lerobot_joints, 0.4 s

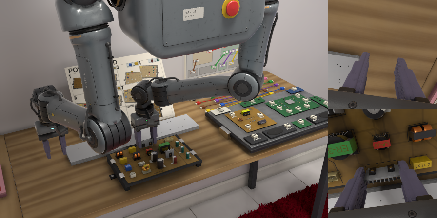R joints -2 1 -41 82 5 -80 36, 316 -4 40, 0 0 -100, 0 100 0, 51. L joints -15 -4 16 103 -14 -87 -3, 330 320 93, 0 0 -100, 0 100 0, 41. Torso joints 656. Base. Camera -787 451 840, 79 -38 -49, -45 -89 -2
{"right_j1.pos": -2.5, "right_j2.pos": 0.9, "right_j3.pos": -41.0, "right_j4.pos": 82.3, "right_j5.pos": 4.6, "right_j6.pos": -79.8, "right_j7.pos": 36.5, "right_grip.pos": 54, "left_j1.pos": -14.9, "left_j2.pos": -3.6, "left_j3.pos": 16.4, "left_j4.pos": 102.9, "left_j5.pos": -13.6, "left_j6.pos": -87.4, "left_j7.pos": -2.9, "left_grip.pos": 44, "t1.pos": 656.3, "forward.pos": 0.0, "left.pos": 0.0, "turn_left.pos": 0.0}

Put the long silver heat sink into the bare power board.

{"right_j1.pos": -2.4, "right_j2.pos": 0.7, "right_j3.pos": -41.0, "right_j4.pos": 81.5, "right_j5.pos": 4.6, "right_j6.pos": -79.2, "right_j7.pos": 36.4, "right_grip.pos": 44, "left_j1.pos": -14.9, "left_j2.pos": -3.6, "left_j3.pos": 16.4, "left_j4.pos": 103.0, "left_j5.pos": -13.7, "left_j6.pos": -87.4, "left_j7.pos": -2.9, "left_grip.pos": 44, "t1.pos": 656.3, "forward.pos": -0.2, "left.pos": 0.0, "turn_left.pos": 0.0}
